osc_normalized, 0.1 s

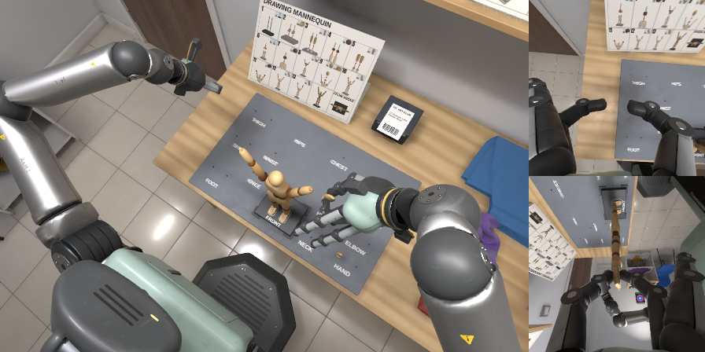R 429 -136 449, 0 58 -81, -100 -2 -1, 5, tips 0 -12 144, 23 88 141, 0 10 146, -23 89 140. L 597 342 263, 50 0 -87, 0 -100 0, 26, tips 0 23 129, 23 -100 132, 0 -21 131, -23 -103 129. Base. Camera 256 -161 1049, 22 25 -94, 55 -83 -9

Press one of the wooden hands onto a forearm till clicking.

[0.008, 0.067, 0.036, 0.054, 0.002, -0.007, 1.00, 0.000, 0.000, 0.000, 0.000, 0.000, 0.000, 0.000, 0.000, 0.000, 0.000, 0.000, 0.000, 0.000, 0.000, 0.000, 0.000, 0.000, 0.000, 0.58, 0.000, 0.000, 0.000, 0.000, 0.000, 0.000, 0.000, 0.000, 0.000, 0.000, 0.000, 0.000, 0.000, 0.000, 0.000]
